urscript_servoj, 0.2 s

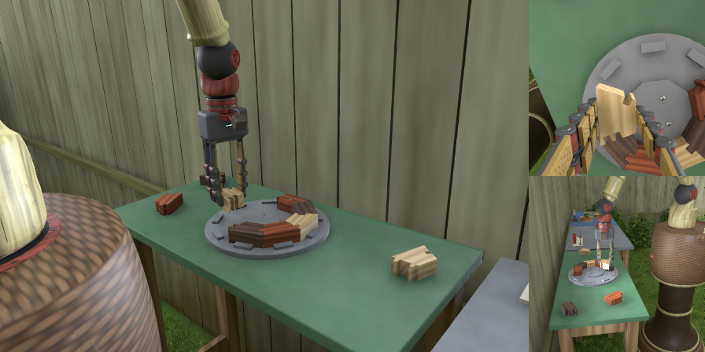R joints -18 19 36 98 1 27 -58, 518 163 98, 0 1 -100, 97 -25 0, 46. Torso joints 310. Base. Camera -9 -478 416, 67 67 -33, 70 -72 -5
servoj([-0.3177, 0.3383, 0.6222, 1.7036, 0.0109, 0.4696, -1.0116])
rq_move(167)
set_torso([0.310])
set_base([0.000, 0.000, 0.0000])

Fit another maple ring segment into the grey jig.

servoj([-0.3003, 0.3278, 0.6452, 1.7349, -0.0039, 0.4358, -0.9258])
rq_move(185)
